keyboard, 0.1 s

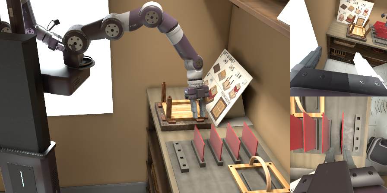R 235 746 1296, 12 93 -36, -95 0 -32, 26. L -367 592 1688, 82 54 18, 21 1 -98, 94. Base. Camera 1762, 0 45 89, 100 0 0

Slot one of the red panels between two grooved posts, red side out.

R> a1 f3 s8 k1 e3
